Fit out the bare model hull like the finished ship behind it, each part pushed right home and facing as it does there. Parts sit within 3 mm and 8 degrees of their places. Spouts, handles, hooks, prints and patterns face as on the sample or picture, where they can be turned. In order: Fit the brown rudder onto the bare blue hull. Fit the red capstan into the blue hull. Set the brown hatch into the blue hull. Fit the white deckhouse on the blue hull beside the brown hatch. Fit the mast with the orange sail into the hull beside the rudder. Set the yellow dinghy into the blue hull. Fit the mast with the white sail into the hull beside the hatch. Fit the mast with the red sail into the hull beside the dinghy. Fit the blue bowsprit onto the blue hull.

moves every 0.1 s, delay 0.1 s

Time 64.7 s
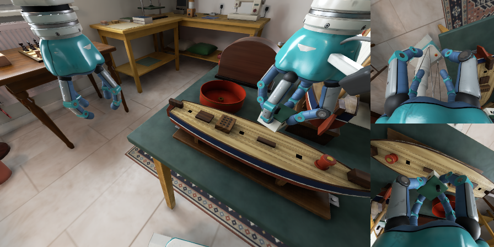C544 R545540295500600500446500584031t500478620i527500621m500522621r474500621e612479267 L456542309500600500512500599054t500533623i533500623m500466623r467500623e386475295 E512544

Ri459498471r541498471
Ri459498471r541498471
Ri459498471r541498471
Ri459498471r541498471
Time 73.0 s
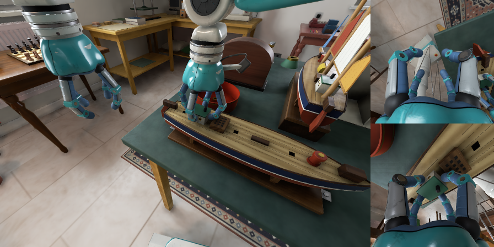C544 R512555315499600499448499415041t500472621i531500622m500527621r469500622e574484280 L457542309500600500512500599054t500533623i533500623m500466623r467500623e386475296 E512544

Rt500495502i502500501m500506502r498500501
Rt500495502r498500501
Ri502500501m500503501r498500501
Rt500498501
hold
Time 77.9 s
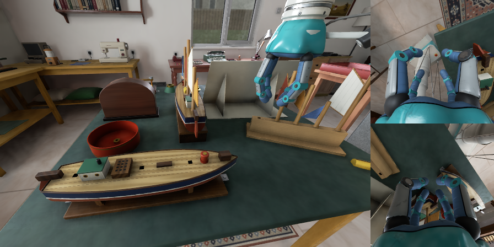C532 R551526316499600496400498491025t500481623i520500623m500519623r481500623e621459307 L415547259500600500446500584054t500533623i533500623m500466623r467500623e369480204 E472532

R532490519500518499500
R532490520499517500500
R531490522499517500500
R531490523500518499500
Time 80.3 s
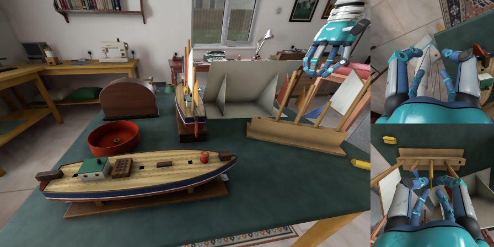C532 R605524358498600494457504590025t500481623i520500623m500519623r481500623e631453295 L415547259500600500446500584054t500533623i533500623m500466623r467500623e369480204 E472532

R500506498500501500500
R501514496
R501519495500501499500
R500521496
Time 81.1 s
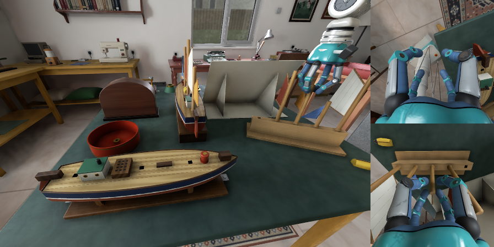C532 R605536356499600494459505591025t500481623i520500623m500519623r481500623e630456296 L415547259500600500446500584054t500533623i533500623m500466623r467500623e369480204 E472532

hold
hold
Rt500505500i495500500m500495500r505500500
hold
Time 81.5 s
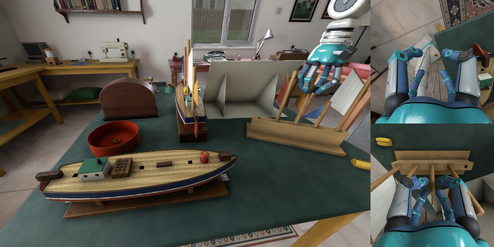C532 R605536356499600494459505591025t500481623i519500623m500519623r481500623e630455296 L415547259500600500446500584054t500533623i533500623m500466623r467500623e369480204 E472532

Rt500505500i494500500m500494500r506500500
Rt500505500i494500500m500494500r506500500
Rt500505500i494500500m500494500r506500500
Rt500505500i494500499m500494499r506500499
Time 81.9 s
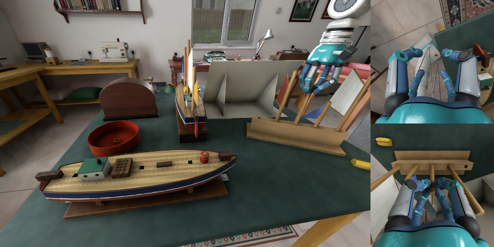C532 R605536356499600494459505591011t500488623i513500624m500512624r488500624e630455296 L415547259500600500446500584054t500533623i533500623m500466623r467500623e369480204 E472532

Rt500502500i494500499r506500499
R500499499t500507496i489500494m500488494r511500494
Rt500519487i472500479m500472479r528500479
Rt500529476i461500461m500461461r539500461
Rt500530473i460500456m500460456r540500456
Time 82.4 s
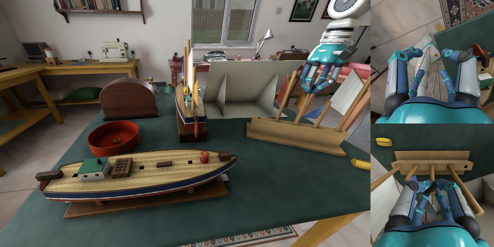C532 R605536356499600494459505591005t500491623i510500623m500509623r491500623e630455296 L415547259500600500446500584054t500533623i533500623m500466623r467500623e369480204 E472532

Rt500529474i460500457m500460457r539500457
Ri461500458m500460458r539500458
Rt500528475
hold
R500495500
R501488500
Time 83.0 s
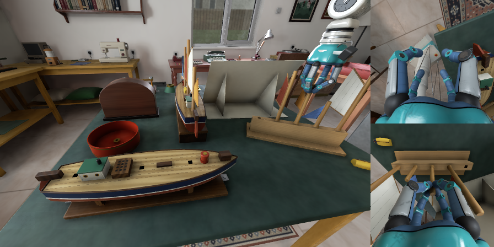C532 R605536356499600494459505591004t500491622i509500623m500509623r492500623e630455296 L415547259500600500446500584054t500533623i533500623m500466623r467500623e369480204 E472532

R501481500
R500476500
R501474500500499500500
R501473499500496500500
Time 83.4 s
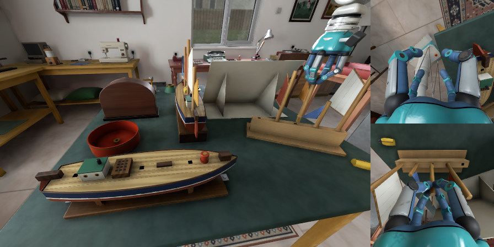C532 R605528356499600494459505591004t500491622i509500622m500509623r492500623e631453295 L415547259500600500446500584054t500533623i533500623m500466623r467500623e369480204 E472532

R500466500500493501500
R501457500501489501500
R499452498501486501500
R495450496500485500500
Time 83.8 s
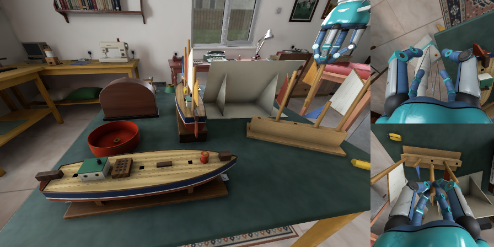C532 R606512356498600495447503585004t500491622i509500622m500509623r492500623e631450292 L415547259500600500446500584054t500533623i533500623m500466623r467500623e369480204 E472532

R486454494500484500500
R475462490501483501500
R465473486501483501500
R458484484501484501500
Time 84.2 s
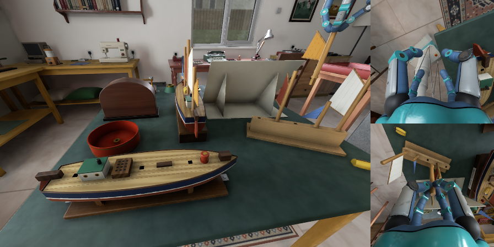C532 R597493353498600496428502569004t500491622i509500622m500509623r492500623e631447291 L415547259500600500446500584054t500533623i533500623m500466623r467500623e369480204 E472532

R454492483500485500500
R453495482500486500500
R453496482501487501500
R453497481501487501500e487502517
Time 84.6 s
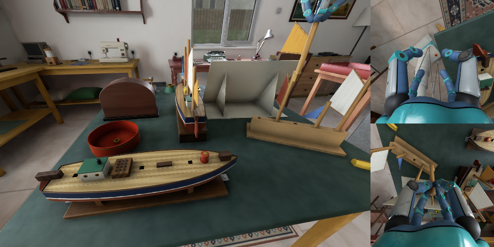C532 R577490346499600496414501551004t500491622i509500622m500509623r492500623e628448296 L415547259500600500446500584054t500533623i533500623m500466623r467500623e369480204 E472532

R453497481500486501500e483502520
R453497482500486501500
R453498483500487501500
R453499482500487501500
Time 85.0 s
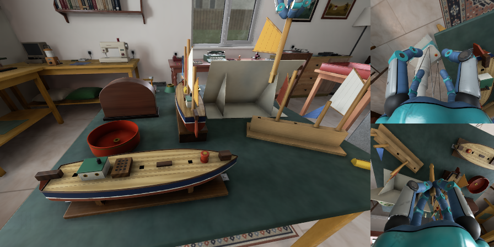C532 R556489338499600497405500531004t500491622i509500622m500509623r492500623e620449305 L415547259500600500446500584054t500533623i533500623m500466623r467500623e369480204 E472532

R453500482501486501500
R453500482501486500500
R453501482500486500500
R453503482500486501500e461502520
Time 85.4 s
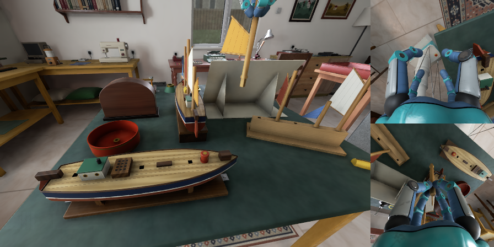C532 R534490330499600497401500511004t500491622i509500622m500509623r492500623e606452316 L415547259499600500446500584054t500533623i533500623m500466623r467500623e369480204 E472532

R454504482501487501500
R454504481501487501500
R453505481500486501500
R454506483500486501500
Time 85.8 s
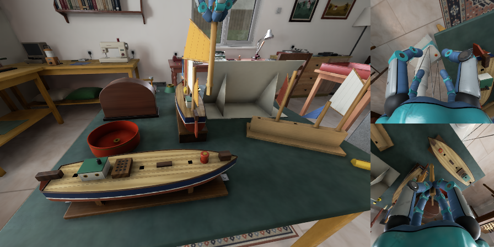C532 R513492322499600498401499490004t500491622i509500622m500509623r492500623e587453325 L415547259499600500446500584054t500533623i533500623m500466623r467500623e369480204 E472532

R454507483501486501500
R454508482501486500500
R454508481501486500500
R454509482501486501500e455503496
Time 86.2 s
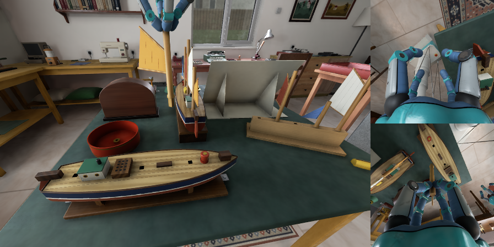C532 R492496315500600498405499468004t500491622i509500622m500509623r492500623e566456328 L415547259499600500446500584054t500533623i533500623m500466623r467500623e369480204 E472532

R455510482500486501500e456504493
R455510482500487501500e456504490
R454510482501487501500
R454510482501486500500
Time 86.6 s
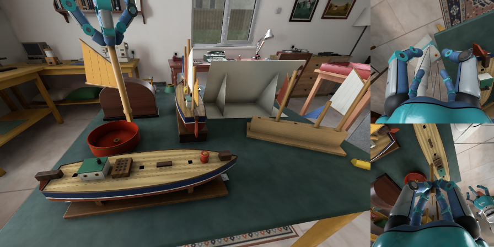C532 R472501307499600498414498449004t500491622i509500622m500509623r492500623e545457325 L415547259499600500446500584054t500533623i533500623m500466623r467500623e369480204 E472532

R455511482501486500500
R455512482501485501500
R459515484501485501500
R464521486501486501500
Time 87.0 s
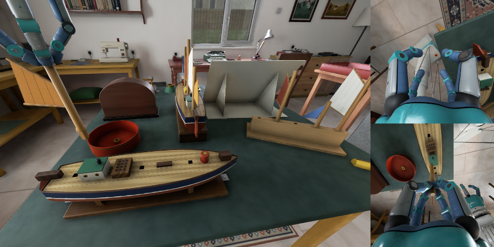C532 R452507300499600499428499431004t500491622i509500622m500509623r492500623e525460316 L415547259499600500446500584054t500533623i533500623m500466623r467500623e369480204 E472532

R475527490501489501500
R489532495500492500500t500528476m500460457
R498528499500495500500
R501520500
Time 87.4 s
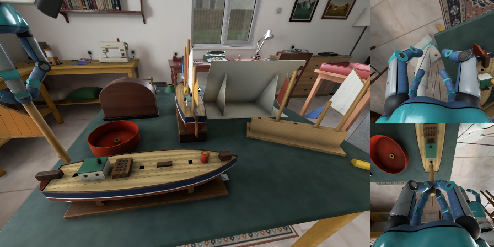C532 R443518297500600499439499421004t500491622i509500622m500509623r492500623e515467308 L415547259500600500446500584054t500533623i533500623m500466623r467500623e369480204 E472532

R501510499
R500503499
hold
hold
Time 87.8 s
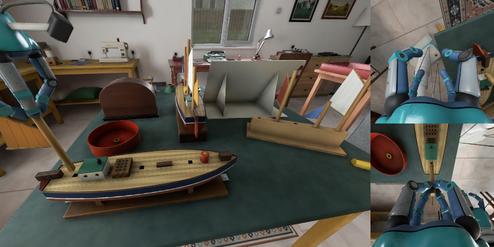C532 R443525297499600500440499420004t500491622i509500622m500509623r492500623e515470308 L415547259500600500446500584054t500533623i533500623m500466623r467500623e369480204 E472532

hold
R501501500
R501503501
R500504501499499500500
R500504501
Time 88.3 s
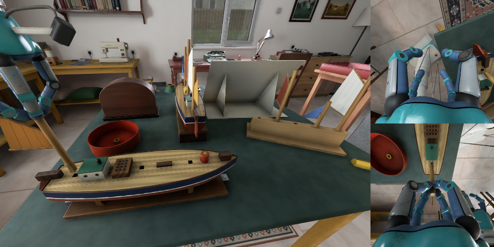C532 R443526297499600500440499420004t500491622i509500622m500509623r492500623e515471308 L415547259500600500446500584054t500533623i533500623m500466623r467500623e369480204 E472532

R500504500499500500500
R500504499e501500500
R500504499
R500504500
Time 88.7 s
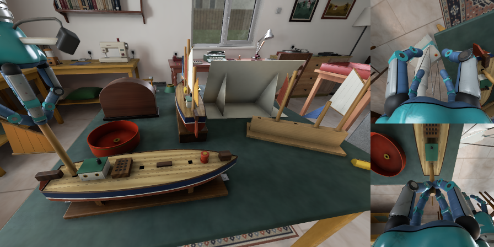C532 R442528297499600498440498420004t500491622i509500622m500509623r492500623e515472308 L415547259500600500446500584054t500533623i533500623m500466623r467500623e369480204 E472532

R501505499
R501504499
R500504499
R500505500
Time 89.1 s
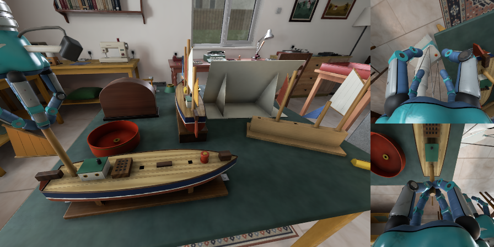C532 R442530298499600498440498420004t500491622i509500622m500509623r492500623e515473308 L415547259500600500446500584054t500533623i533500623m500466623r467500623e369480204 E472532

R501506500
R501506499
R501506499
R500506499
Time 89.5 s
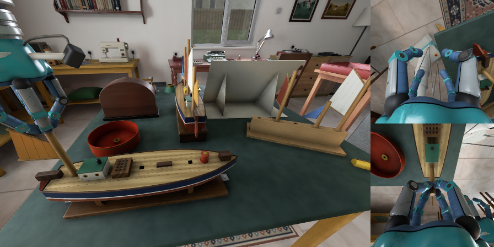C532 R442533298499600498440498420004t500491622i509500622m500509623r492500623e515474308 L415547259500600500446500584054t500533623i533500623m500466623r467500623e369480204 E472532

R500507499
R501507499
R501507500
R501509500500500500500
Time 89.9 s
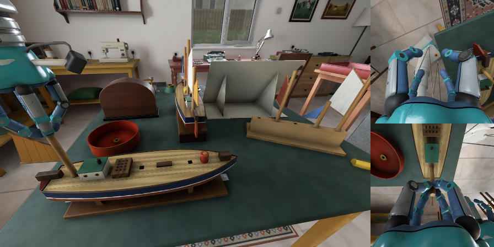C532 R442534298499600498440498420004t500491622i509500622m500509622r492500622e514476308 L415547259499600500446500584054t500533623i533500623m500466623r467500623e369480204 E472532

R501511500
R501514500
R501515500
hold
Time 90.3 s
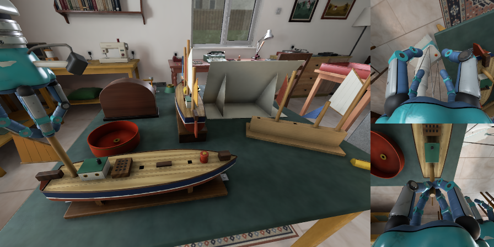C532 R442535298498600498440498420004t500492621i509500622m500509622r492500622e514476308 L415547259499600500446500584054t500533623i533500623m500466623r467500623e369480204 E472532

hold
R501508500
R502503500t500523483i467500472m500467471r533500471
R501503500t500508495i487500492m500486492r513500492
Rt500499500i501500500m500501500r499500500
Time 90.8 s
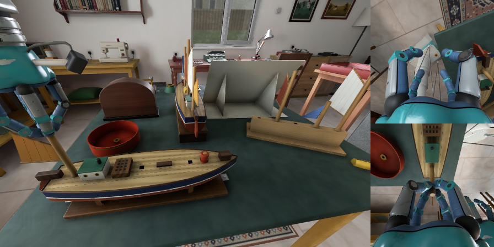C532 R442534298498600498440498420004t500491622i509500622m500509622r492500622e515476308 L415547259500600500446500584054t500533623i533500623m500466623r467500623e369480204 E472532

R501503499t500498500i501500500m500502500r499500500
Rt500497500i502500500m500502500r498500500
Rt500496500i503500500m500503500r497500500
Rt500494501i506500500m500506500r493500500
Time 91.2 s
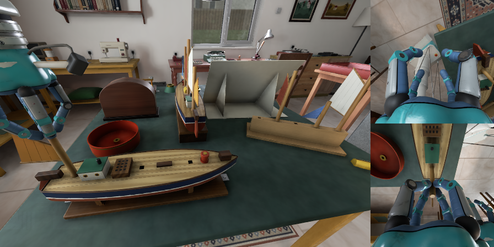C532 R442535298499600498440498420011t500488622i512500623m500512623r489500623e515476308 L415547259500600500446500584054t500533623i533500623m500466623r467500623e369480203 E472532

Rt500496501
hold
Rt500499500
hold
Rt500499500
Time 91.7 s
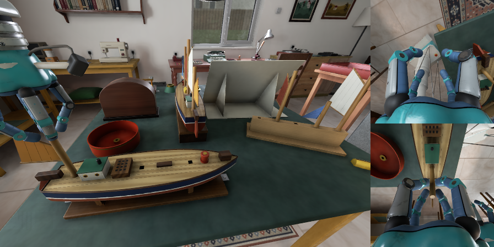C532 R442535298499600498440498420021t500483623i518500623m500518623r482500623e515476308 L415547259500600500446500584054t500533623i533500623m500466623r467500623e369480204 E472532

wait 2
R501491500 L496499494
R501483500t500495500i505500500m500505500r495500500 L491499487
R501474499500501500500t500487500i513500500m500513500r487500500 L484499478
R503469499500502500500t500486500i514500500m500514500r486500500 L479499472
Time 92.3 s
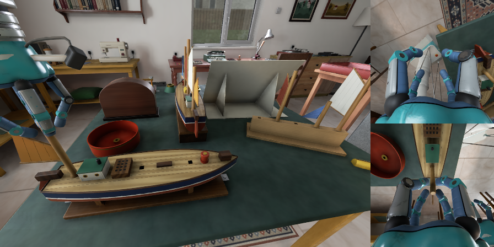C532 R443532298499600498440498420024t500481623i519500623m500518623r481500623e515474308 L413547256500600500446500584054t500533623i533500623m500466623r467500623e368479200 E472532

R514472501500506500500e512483511 L478498472
R528481504500510500500 L481498475
R540494507500513499500 L486498481
R546505507500514499500 L491499488
